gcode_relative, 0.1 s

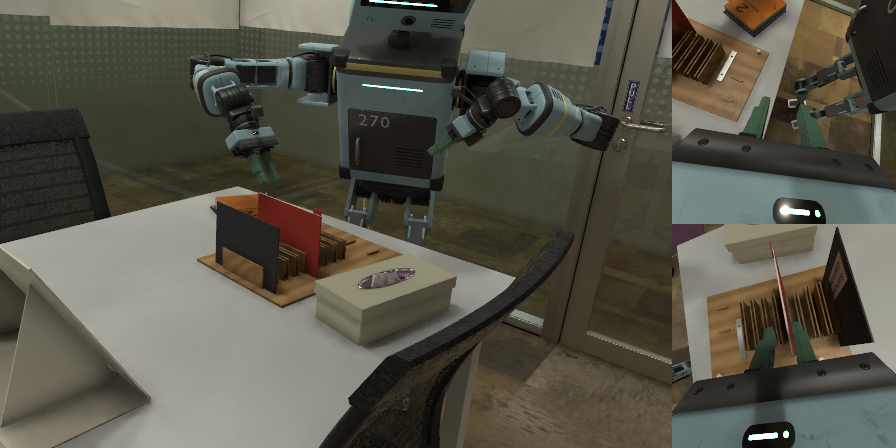R 589 -211 197, 33 56 -76, 87 -50 0, 25. L 349 155 262, -23 -67 -71, -94 33 -1, 39. Base. Camera 1844 225 576, -92 -20 -34, -23 97 7

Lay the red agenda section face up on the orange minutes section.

T1 G91 G1 X2.9 Y5.3 Z-8.0 A0.0 B0.0 C0.0 S17.9
